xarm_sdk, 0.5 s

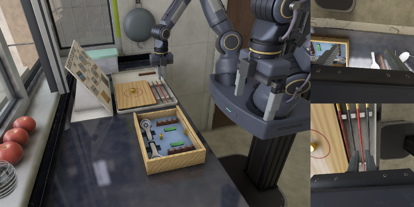R 390 -250 100, 0 0 -100, -100 1 0, 14. L 310 347 276, 0 0 -100, 0 100 0, 110. Base. Camera 639 733 557, -18 -84 -52, -97 23 -4
right.set_servo_cartesian([390.0, -249.9, 99.9, -179.9, 0.2, -90.3])
right.set_gripper_position(107)
left.set_servo_cartesian([310.3, 347.0, 276.4, -180.0, -0.1, -180.0])
left.set_gripper_position(850)
base.move(0.0, 0.0, 0.0)

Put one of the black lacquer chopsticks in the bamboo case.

right.set_servo_cartesian([369.4, -299.2, 68.9, -180.0, 0.0, -90.3])
left.set_servo_cartesian([310.4, 347.0, 276.3, -180.1, 0.0, -180.0])
